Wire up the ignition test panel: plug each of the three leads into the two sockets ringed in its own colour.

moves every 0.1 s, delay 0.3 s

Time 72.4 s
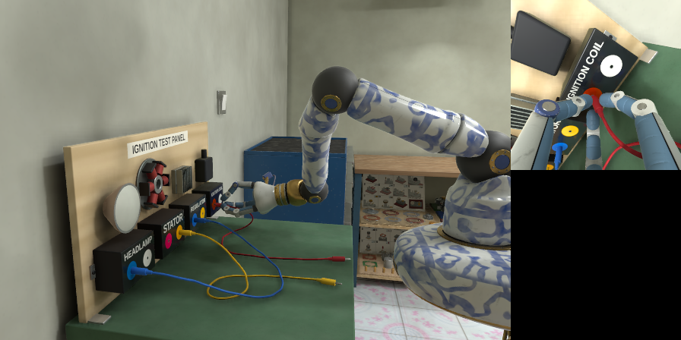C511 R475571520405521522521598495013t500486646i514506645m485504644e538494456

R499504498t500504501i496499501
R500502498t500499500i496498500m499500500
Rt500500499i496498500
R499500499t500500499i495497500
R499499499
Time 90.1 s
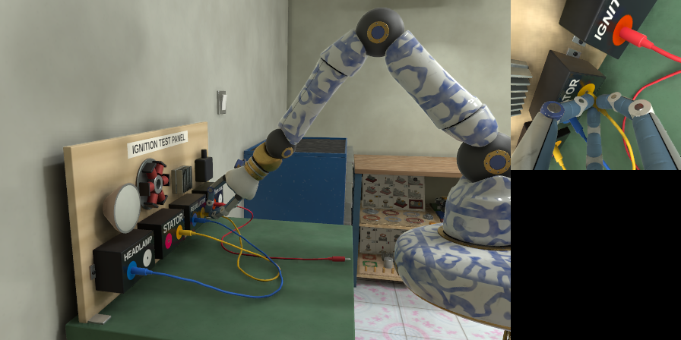C511 R469570498432572516570569484006t500488647i510504643m490502643e560465462

R501501500503501513500i500501500m500501500
R502501501504501515500t500499500i501502500m499501500
R502502502505501517500t500498500i501502500m499502500
R503502502505501517500t500497500i502502500m499502500
R503502502504501517500t500497500i502502500m498502500
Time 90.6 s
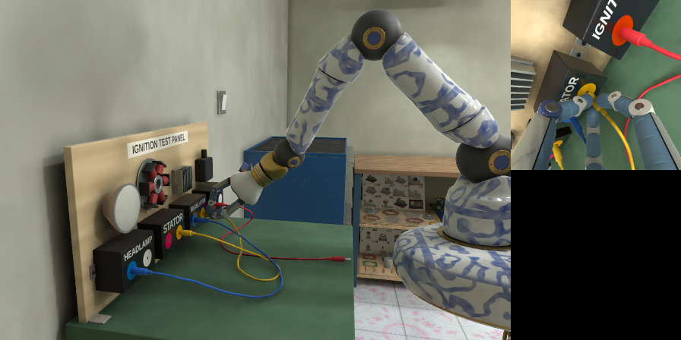C511 R469570497423561517560579486009t500487647i512504644m488502644e556467454

R503503502504500518500
R503503502505500518500i499500500m499502500
R502503502505501516500i498499500m500503500
R502502501503501510500
hold
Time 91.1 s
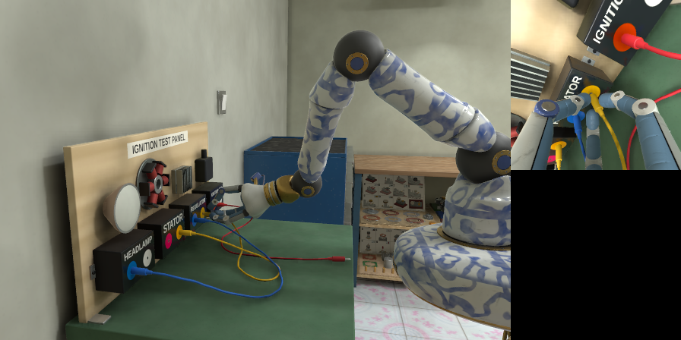C511 R470571498408533521532594492015t500483647i514506644m485503644e547478449

Ri499499500m502503500
hold
Rt500504500i502503503m498508503
R500503499t500506500i500502503m498507503
R499505497t500506499i499501502e496507494
R498504497t500506500i496499501e496508491
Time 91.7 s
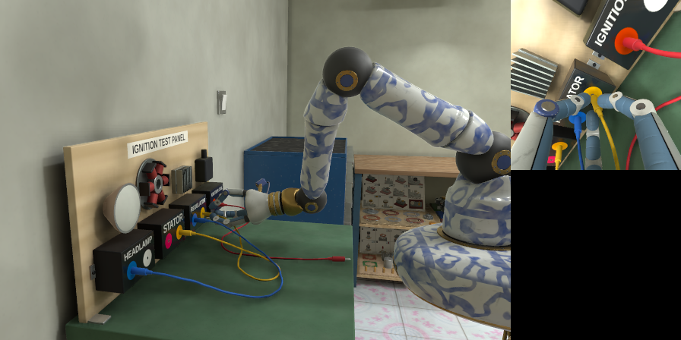C511 R470571498405521522521598495014t500483647i511504644m484504644e542485449

R499502498t500501499i495498500e497506491
R499501499t500501499i495498500m499500500
Ri495497500
R498499499t500507497i494497496m506496497
R498498499t500518492i483490488m519489490
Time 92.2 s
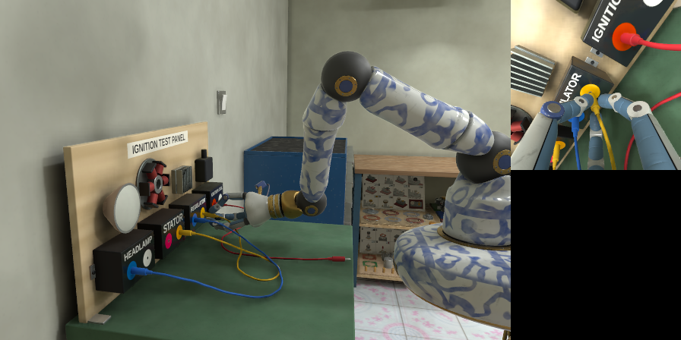C511 R470572497405521522520598495013t500488648i510506647m482511647e541488446

R497498499t500526484i473484476m529484480
R496499499t500526483i470481473m527484480
R492499500
R489499501t500523485m527484480
R486500501i472481474
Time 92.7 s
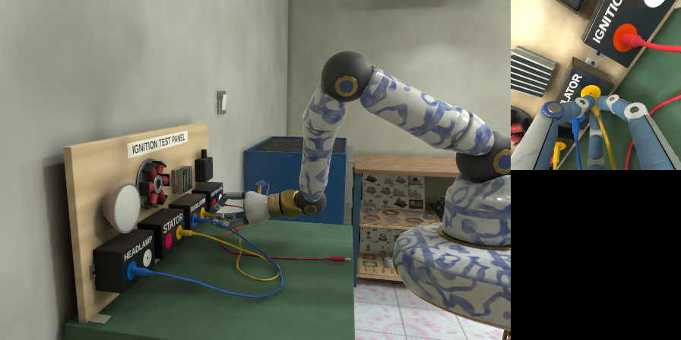C511 R470572497405521522521598495006t500491646i507505646m487508645e541488446

R484500501i472482475
R484500501
hold
hold
R485499501
